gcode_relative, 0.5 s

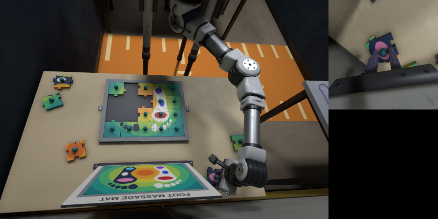R 892 128 28, -1 -1 -100, -90 44 0, 27. Base. Camera 919 -172 711, -43 13 -89, 4 99 12

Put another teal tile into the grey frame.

G91 G1 X-1.4 Y-0.2 Z0.2 A0.0 B0.0 C0.0 S0.0
